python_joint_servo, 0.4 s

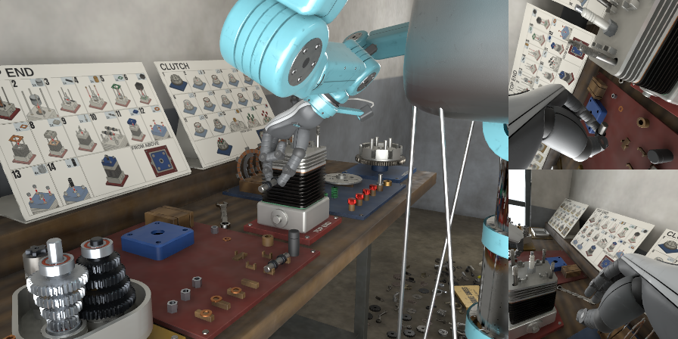R joints 50 4 -28 35 79 -71 -54, 515 -29 210, -32 39 -86, 51 84 19, 21, tips 15 29 125, 21 65 125, 4 65 125. L joints 19 32 -66 111 -12 -103 72, 325 222 134, -11 37 -92, -95 -30 -1, 3, tips 16 -34 124, 16 -59 125, 7 -45 63. Torso joints 513. Base. Camera -312 704 340, 80 -55 -23, -57 -82 -1
right.servo_j([0.869, 0.063, -0.483, 0.612, 1.379, -1.243, -0.935])
right.gripper.move(0.021)
right.move_thumb(0.015, 0.029, 0.125)
right.move_index(0.021, 0.065, 0.125)
right.move_middle(0.004, 0.065, 0.125)
left.servo_j([0.324, 0.565, -1.160, 1.944, -0.215, -1.793, 1.264])
left.gripper.move(0.003)
left.move_thumb(0.016, -0.034, 0.124)
left.move_index(0.016, -0.059, 0.125)
left.move_middle(0.007, -0.045, 0.063)
torso.move(0.513)
base.move(0.000, 0.000, 0.000)

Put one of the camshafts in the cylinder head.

right.servo_j([0.865, 0.066, -0.483, 0.621, 1.379, -1.244, -0.930])
right.move_thumb(0.016, 0.029, 0.124)
left.servo_j([0.373, 0.365, -1.061, 2.020, -0.341, -2.014, 1.047])
left.gripper.move(0.000)
left.move_thumb(0.017, -0.050, 0.118)
left.move_index(0.019, -0.044, 0.119)
